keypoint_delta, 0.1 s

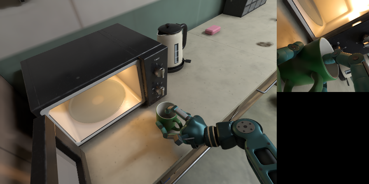R 50 450 315, -63 14 77, 63 -49 60, 54, tips 0 -50 152, 7 4 142, -42 24 152. Camera 482, -9 72 69, 99 13 0

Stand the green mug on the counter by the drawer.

R500501500509493509491508491t500533492i500500500m541483485
